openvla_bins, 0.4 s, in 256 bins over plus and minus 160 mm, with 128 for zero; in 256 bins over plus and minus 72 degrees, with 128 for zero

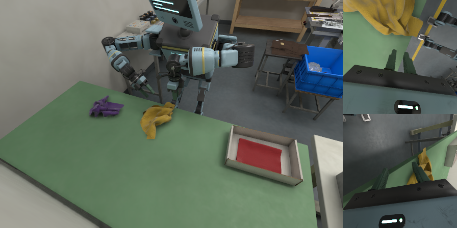R -149 -138 1106, 64 69 34, 65 -25 -72, 64. L 25 -100 918, 6 68 73, 34 -70 62, 20. Base. Camera 751, -5 -68 -73

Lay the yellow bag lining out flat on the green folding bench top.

128 128 128 128 128 128 148 128 128 128 128 128 128 46 128 89 128
